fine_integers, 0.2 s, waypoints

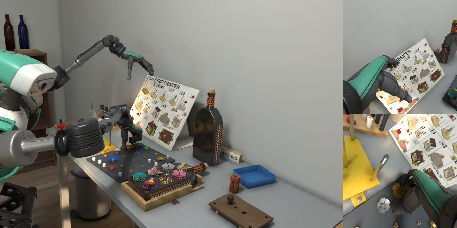R 572 52 17, 0 0 -100, 61 79 0, 30, tips 16 15 107, 16 78 108, 7 44 74, -10 40 66, -21 39 60. L 666 265 296, 20 -31 -93, -98 -4 -19, 96, tips 15 12 123, 21 -106 124, 4 -106 125, -13 -107 122, -28 -104 102. Base. Camera 354 -1146 555, 31 90 -30, 95 -31 4
57158,5159,1726,10137,29706,-7,3050,1628,1539,10706,1582,7817,10783,655,4360,7370,-970,3986,6600,-2106,3930,5986,66573,26484,29562,21399,-21122,5579,9600,1509,1201,12308,2107,-10567,12423,399,-10620,12530,-1251,-10690,12154,-2812,-10438,10221,0,0,0

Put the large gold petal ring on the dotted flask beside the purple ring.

57167,5186,1520,10136,29706,2,3013,1539,1536,10760,1567,7828,10785,657,4362,7321,-973,3981,6591,-2083,3931,6001,66561,26480,29582,21400,-21124,5581,9600,1509,1201,12308,2107,-10566,12423,400,-10620,12530,-1251,-10690,12154,-2812,-10438,10221,-11,-4,-1
